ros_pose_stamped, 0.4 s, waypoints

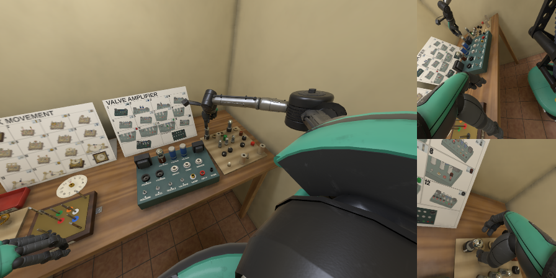R 573 -418 131, 0 0 -100, 76 -65 0, 39, tips 15 20 124, 24 74 125, 6 73 125, -10 40 66, -22 39 59. L 316 242 163, 0 0 -100, -26 97 0, 96, tips 15 12 123, 21 -106 124, 4 -106 125, -13 -107 122, -28 -104 102. Base. Head -37 42. Camera 74 -51 589, 58 -45 -68, -60 -80 1
right_pose: {position: {x: 0.5729, y: -0.4184, z: 0.1313}, orientation: {x: -0.907, y: -0.420, z: -0.002, w: 0.002}}
right_gripper: {position: 0.0385}
right_thumb: {thumb_x: 0.0150, thumb_y: 0.0200, thumb_z: 0.1240}
right_index: {index_x: 0.0241, index_y: 0.0736, index_z: 0.1254}
right_middle: {middle_x: 0.0065, middle_y: 0.0734, middle_z: 0.1254}
right_ring: {ring_x: -0.0097, ring_y: 0.0400, ring_z: 0.0659}
right_little: {little_x: -0.0217, little_y: 0.0389, little_z: 0.0595}
left_pose: {position: {x: 0.3158, y: 0.2425, z: 0.1628}, orientation: {x: 0.130, y: -0.992, z: 0.001, w: 0.000}}
left_gripper: {position: 0.0960}
left_thumb: {thumb_x: 0.0151, thumb_y: 0.0120, thumb_z: 0.1231}
left_index: {index_x: 0.0211, index_y: -0.1057, index_z: 0.1242}
left_middle: {middle_x: 0.0040, middle_y: -0.1062, middle_z: 0.1253}
left_ring: {ring_x: -0.0125, ring_y: -0.1069, ring_z: 0.1215}
left_little: {little_x: -0.0281, little_y: -0.1044, little_z: 0.1022}
base: {forward: 0.0000, left: 0.0000, turn_left: 0.000}
head: {pan: -0.645, tilt: 0.733}

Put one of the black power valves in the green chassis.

right_pose: {position: {x: 0.5741, y: -0.4210, z: 0.0811}, orientation: {x: -0.908, y: -0.420, z: 0.002, w: 0.001}}
right_thumb: {thumb_x: 0.0150, thumb_y: 0.0210, thumb_z: 0.1240}
right_index: {index_x: 0.0241, index_y: 0.0733, index_z: 0.1254}
right_middle: {middle_x: 0.0058, middle_y: 0.0736, middle_z: 0.1254}
right_ring: {ring_x: -0.0098, ring_y: 0.0399, ring_z: 0.0658}
right_little: {little_x: -0.0215, little_y: 0.0389, little_z: 0.0596}
left_pose: {position: {x: 0.3158, y: 0.2427, z: 0.1627}, orientation: {x: 0.130, y: -0.992, z: 0.001, w: 0.001}}
